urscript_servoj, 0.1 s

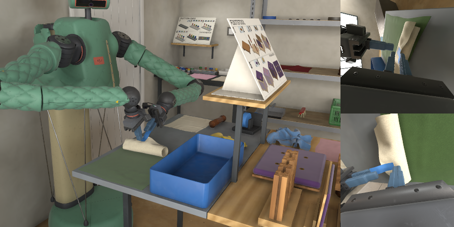R joints 62 72 -77 129 86 -69 54, 565 -286 870, 0 33 -94, 0 -94 -33, 0. L joints 58 28 -82 118 -113 36 -97, 565 -217 880, -1 -87 -50, 0 50 -87, 14. Torso joints 662. Base. Camera 1310 -1423 1385, -44 85 -28, 88 47 2
servoj([1.0846, 1.2562, -1.3373, 2.2494, 1.4962, -1.2033, 0.9392]) # right
rq_move(255) # right
servoj([1.0075, 0.4835, -1.4248, 2.0521, -1.9667, 0.6328, -1.6962]) # left
rq_move(224) # left
set_torso([0.662])
set_base([0.000, 0.000, 0.0000])

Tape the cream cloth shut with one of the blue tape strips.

servoj([1.0988, 1.2135, -1.3504, 2.2608, 1.4346, -1.2709, 1.0101]) # right
servoj([1.0025, 0.4826, -1.4275, 2.0481, -1.9697, 0.6292, -1.7003]) # left
set_base([0.000, 0.000, -0.0003])
